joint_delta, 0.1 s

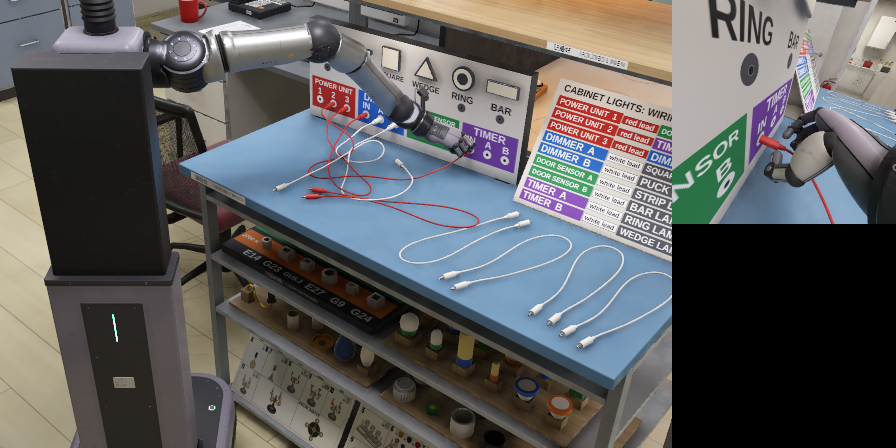R joints 129 74 -22 61 54 34 -5, 259 -784 916, 38 -50 -78, -67 -73 14, 12, tips 14 22 90, 14 57 92, 6 36 62, -8 34 56. Torso joints 837. Base. Camera -1522 -434 1796, 85 -2 -52, -2 -100 1

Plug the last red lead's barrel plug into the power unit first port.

R686423247680332493710500t500500500i500500500m500500500r500500500 B500500500
